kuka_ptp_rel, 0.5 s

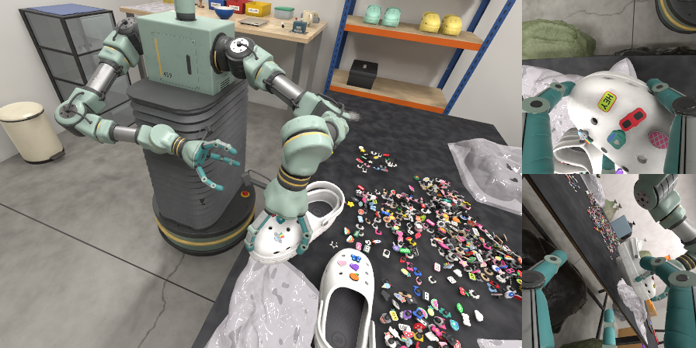R joints 61 4 -100 107 -4 -18 133, 297 298 91, -4 99 -14, 86 11 50, 120, tips 0 -74 146, 50 29 146, -63 37 146. L joints 59 66 -39 83 122 -125 82, 499 507 115, 14 -10 -98, -87 -48 -8, 113, tips 0 68 147, 52 -31 147, -57 -34 147. Torso joints 167. Camera 847 579 583, -73 -24 -64, -36 93 7

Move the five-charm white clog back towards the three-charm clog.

R: PTP_REL {A1 0.00, A2 -0.01, A3 -0.01, A4 0.04, A5 0.01, A6 -0.06, A7 0.01}
R: GRIP(120.4)
L: PTP_REL {A1 9.53, A2 -11.25, A3 -2.61, A4 -20.94, A5 -12.63, A6 1.67, A7 5.82}
L: GRIP(98.8)
